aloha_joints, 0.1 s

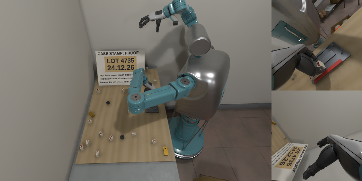R joints 149 3 -70 80 -99 93 -139, 444 66 523, 44 -12 -89, 76 58 30, 96, tips 15 -12 123, 21 106 124, 4 106 125. L joints 106 63 -98 129 115 -80 -81, 329 228 85, 14 10 -99, 80 58 17, 10, tips 15 -29 125, 16 -63 126, 7 -44 67. Torso joints 216. Base. Camera -33 900 925, 41 -57 -72, -82 -57 -1
[1.842, 1.107, -1.710, 2.259, 2.007, -1.404, -1.417, 0.10, 0.015, -0.029, 0.125, 0.016, -0.063, 0.126, 0.007, -0.044, 0.067, 2.605, 0.057, -1.220, 1.401, -1.728, 1.631, -2.431, 1.00, 0.015, -0.012, 0.123, 0.021, 0.106, 0.124, 0.004, 0.106, 0.125, 0.216, 0.000, 0.000, 0.000]

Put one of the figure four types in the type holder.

[1.827, 1.106, -1.748, 2.262, 1.965, -1.359, -1.423, 0.00, 0.015, -0.036, 0.123, 0.016, -0.057, 0.125, 0.007, -0.044, 0.068, 2.601, 0.058, -1.222, 1.406, -1.730, 1.629, -2.428, 1.00, 0.015, -0.012, 0.123, 0.021, 0.106, 0.124, 0.004, 0.106, 0.125, 0.218, 0.000, 0.000, 0.000]
